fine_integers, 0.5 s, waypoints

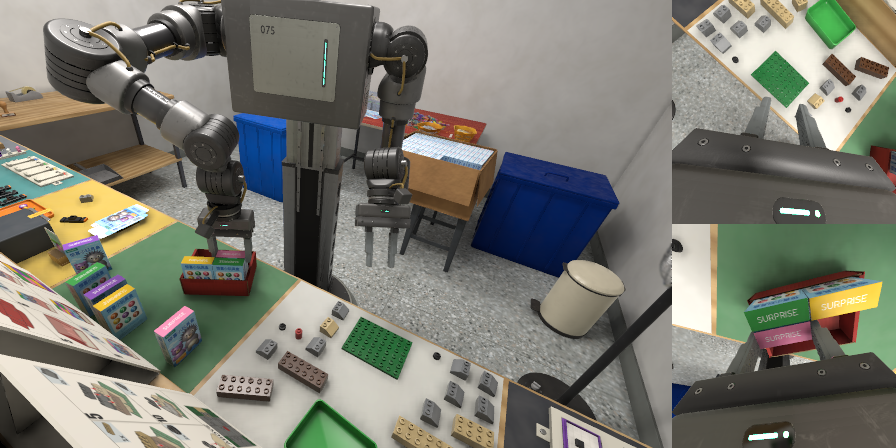R 425 -58 90, 0 0 -100, 24 -97 0, 66. L 423 287 159, 57 13 -81, 23 -97 1, 36. Base. Camera 935 256 592, -81 -11 -57, -20 98 8
42481,-5808,9019,31183,3744,23,6616,42272,28660,15885,-29045,-3472,-9434,3631,0,0,0

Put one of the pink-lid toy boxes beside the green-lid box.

42496,-5810,8903,31207,3607,16,8004,42278,28675,15849,-29047,-3476,-9425,3631,1,1,1
